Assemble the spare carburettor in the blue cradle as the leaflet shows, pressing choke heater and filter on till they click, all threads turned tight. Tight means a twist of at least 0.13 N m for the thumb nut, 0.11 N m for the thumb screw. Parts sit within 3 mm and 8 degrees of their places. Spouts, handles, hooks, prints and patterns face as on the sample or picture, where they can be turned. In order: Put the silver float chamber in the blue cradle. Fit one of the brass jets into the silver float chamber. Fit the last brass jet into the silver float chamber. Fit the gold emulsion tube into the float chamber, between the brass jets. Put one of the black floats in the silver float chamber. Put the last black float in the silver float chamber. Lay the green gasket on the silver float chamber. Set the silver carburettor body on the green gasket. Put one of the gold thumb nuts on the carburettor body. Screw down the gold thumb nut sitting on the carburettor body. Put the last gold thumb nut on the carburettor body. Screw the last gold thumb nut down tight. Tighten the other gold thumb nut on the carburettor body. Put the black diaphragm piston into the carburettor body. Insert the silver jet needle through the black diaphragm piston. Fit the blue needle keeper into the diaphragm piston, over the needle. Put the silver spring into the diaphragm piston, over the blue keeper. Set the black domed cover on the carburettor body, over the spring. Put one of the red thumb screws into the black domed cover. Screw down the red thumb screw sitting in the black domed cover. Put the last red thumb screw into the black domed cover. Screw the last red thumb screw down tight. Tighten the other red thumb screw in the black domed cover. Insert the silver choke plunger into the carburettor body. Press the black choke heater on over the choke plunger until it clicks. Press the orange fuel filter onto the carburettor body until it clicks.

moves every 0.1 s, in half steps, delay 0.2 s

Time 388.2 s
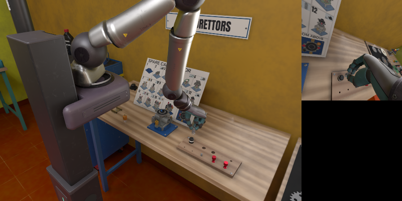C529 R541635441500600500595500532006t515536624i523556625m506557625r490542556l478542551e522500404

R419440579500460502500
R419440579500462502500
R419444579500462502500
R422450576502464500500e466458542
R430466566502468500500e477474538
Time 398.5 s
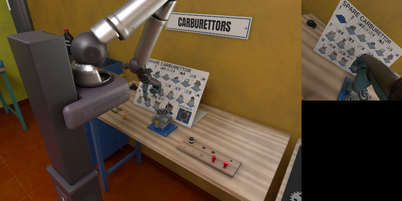C529 R493627497495600502566501575032t515514624i515578625m506543574r490540566l479539560e514498454

R419510610t500506499i500492499m500500497r500500498l500501498e442528601
R419510610500500498500t500501500i500501500m501500500r500500501l501500500e438530593
R419508608500500498500m500500501r500500501l500500501e437530585
R419508608l500500501e437534577
R421508607500500498500t500499500e436536571
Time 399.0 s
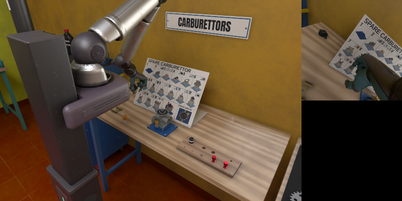C529 R475630522497600501566501575026t515518624i515575625m506543573r490540566l479539559e501505476

R423510609e435540567
R428510612e434546563
R435512614502500498500e439548556
R446514620e444556551
R461518623500500498500
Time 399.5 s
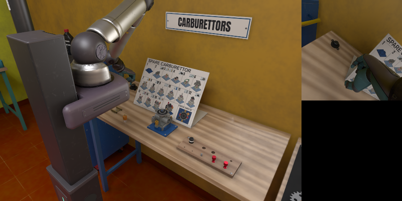C529 R458632547498600501566501575029t515517624i515577626m506543574r490540566l478539560e486513491

R486520626
R511524625
R538528621502500498500
R555530611
R560530596
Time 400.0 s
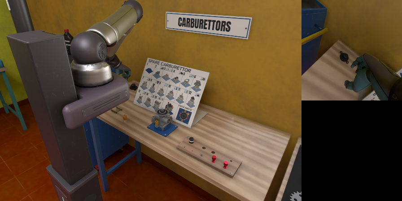C529 R453637575499600500566501575029t515517624i515577626m506543574r490540566l478539560e477528499

R553530576
R542528554
R530526536
R517524521
R510520510
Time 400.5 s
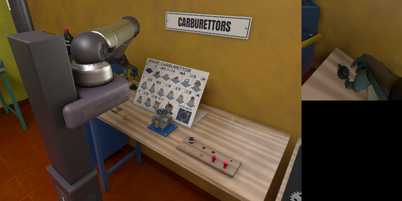C529 R463644593500600500566501575029t515517624i515577626m506543574r490540566l478539560e474541502

R505514503
hold
R499500496500500498500
hold
hold
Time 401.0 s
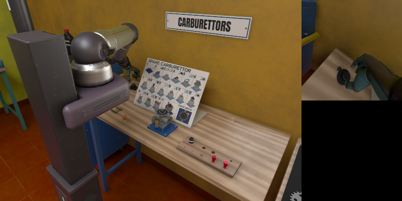C529 R465648596500600500566500575029t515517624i515577626m506543574r490540566l478539560e472548502

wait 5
R502496498
hold
hold
hold
R501516496
R503534495500498502500
R503546493
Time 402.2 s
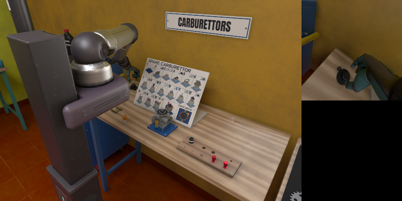C529 R465648596501600500566500575029t515517624i515577626m506543574r490540566l478539560e472548502

R503540495
R501526496
hold
hold
Rt500505500i500495500
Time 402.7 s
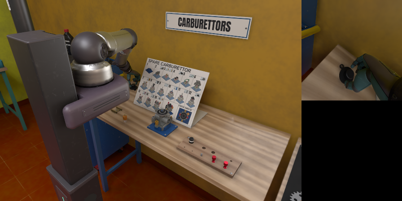C529 R465656596500600500565500576029t515517624i515577626m506543574r490540566l478539560e470554502

hold
Rt500505500i500495500
Rt500504500i499495500
Rt500504500i499495500
Rt500504500i500494500
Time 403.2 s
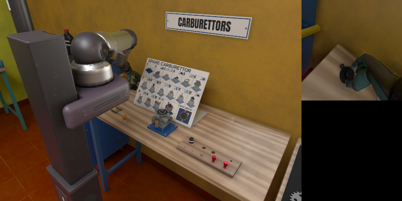C529 R465656596500600500565500576022t515521624i516572626m506543574r490540566l478539560e470554502

Rt500504500i500494500
Rt500503499i500496499
Rt500509498i501490497m500500498r500500498l500500498
Rt501515496i502485495m500500497r500500497l501500497
Rt501516496i502485496m500500497
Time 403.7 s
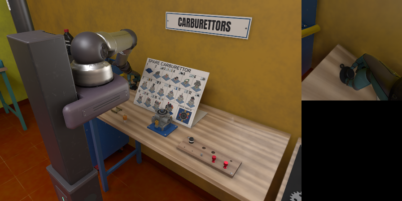C529 R465656596500600500565500576017t515524624i515568625m506543574r490540566l478539559e470554502

Rt502517496m500500497r500500497l501501497
Rm500500497r500500497
Ri503485496m500500497r500500497l500500498
Rm500500497r500500497l500500498
hold
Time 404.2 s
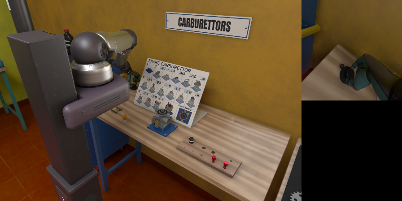C529 R465656596500600500565500576015t515525624i515567625m506544569r490540561l479540555e470554502

R499494496m500500497r500501497l500501498
R499478494
R496458489t502515496m500500497l500501498
R483436469502498500500m500501498r499501499
R465424442
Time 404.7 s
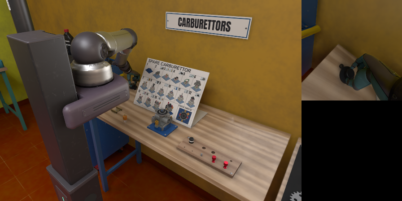C529 R465653595500600500565500576015t515525624i516567625m506544565r491541557l479541552e471551502

R449426417500496500500
R442436402498496500500m500501499r500501499
R443448389498496500500e520410479
R452454383498496500500e520420477
R475460376500494500500e528422469
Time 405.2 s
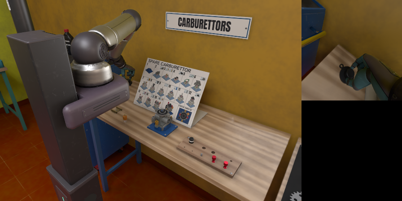C529 R455639579500600501563500577016t515525624i516567625m506545563r490542556l478541551e477529499

R497462374500492500500e537428463
R523468372498490500500
R540472375498488500500
R556478379498486500500
R565482384498484500500
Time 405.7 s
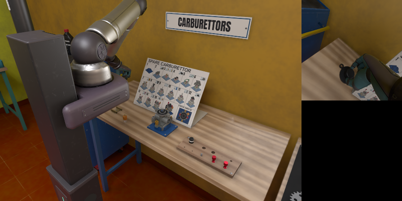C529 R456631552500600501559499581016t515525624i516567625m506545563r490542556l478541551e486512490

R572482386498484500500e568456428
R576482387500486500500t503515496r500501500
R576484389500486500500
R576484389500486500500
R576484389498484500500e566470398
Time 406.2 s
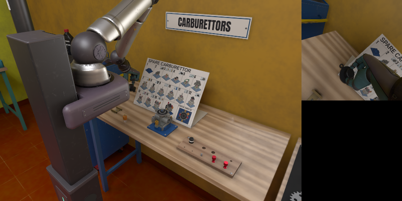C529 R471627527500600501549499587016t516525624i516567625m506545563r490543556l478541551e500502475

R577484391500484500500e565472386
R579484391500484500500e561474376
R576484389500484502500e549474369
R576484389500486500500e541474360
R575484392500486500500e531478350
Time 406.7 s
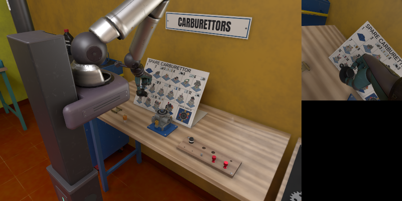C529 R489624504500600500538500593016t516525624i516567625m506545563r490543556l478541551e514495450

R575486392500486500500e521482342
R573488394500486500500e510488338
R566492406500486500500e503498354
R555498423500488500500e498506376
R541504442500492500500e498514406
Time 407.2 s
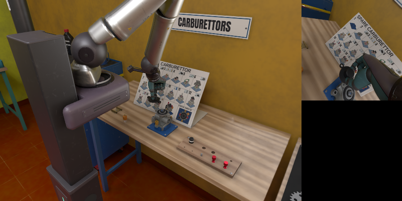C529 R504621482500600501529499596016t517525624i516567625m506545563r490543556l478541551e519492422

R530510457498494500500e501520430
R517514474e505520458
R509516486500496500500e509520477
R503512493
hold
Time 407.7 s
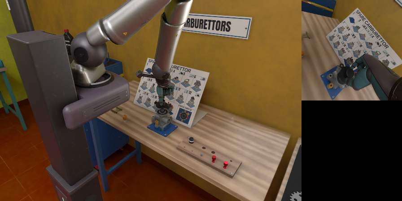C529 R512624472500600500523500597016t517525624i516567625m506545563r490543556l478541551e519496401

hold
R498500500
hold
hold
hold
R498498498
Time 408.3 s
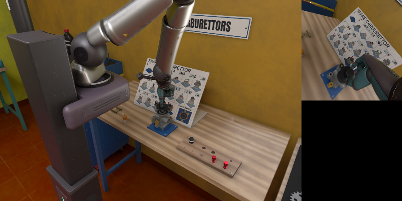C529 R512625471500600500522500598016t517525624i516567625m506545563r490543556l478541551e520497401

hold
hold
hold
hold
R496500501
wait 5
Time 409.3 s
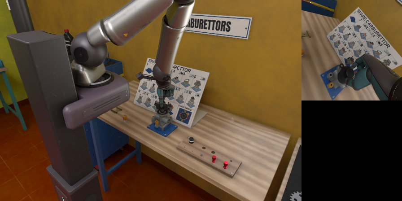C529 R512625472500600500522500598016t517525624i516567625m506545563r490543556l478541551e520497401

hold
R500502498
R500506498500502500500
R500510498
R500510498500504498500
R500512498
R500512498
R500512498500502498500
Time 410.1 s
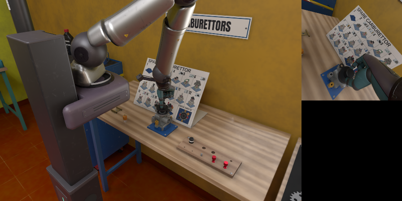C529 R512627471500600500524500597016t517525624i516567625m506545563r490543556l478541551e521499402

R500512498
R498512500
R498512500
R498512498
R498512498
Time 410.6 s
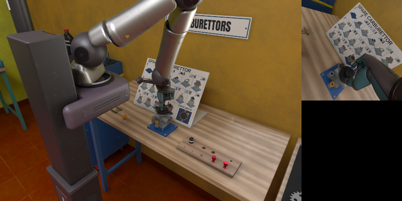C529 R512630471501600500525500597016t517525624i516567625m506545563r490543556l478541551e523501404

R498510498
hold
hold
R498498498
hold
hold
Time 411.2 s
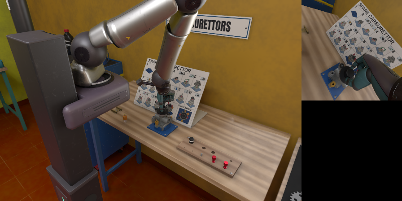C529 R512631471501600500525500597016t517525624i516567625m506545563r490543556l478541551e524503404

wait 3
Rt500509498i500490498
Rt500502500i500498500
Rt500498500i500502500
Rt500496500i501503500
Rt500493500i501507500m500499502r500499501l500499501
Ri500507500m500499505r500500503l501498503
